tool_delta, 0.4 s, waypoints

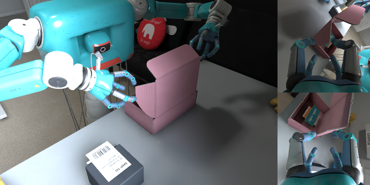R -44 379 519, 72 60 36, 50 -7 -86, 56, tips 0 -35 123, 35 0 123, 0 35 123, -35 0 123. L 237 374 774, -45 59 -68, -39 -81 -44, 57, tips 0 35 123, 35 0 123, 0 -35 123, -35 0 123. Camera 575, -1 59 81, 100 2 0

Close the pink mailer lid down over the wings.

R494552530525493533501t500499500i500500500m500500500r499500500 L552494530505477468499t500500500i500500500m500500500r500500500
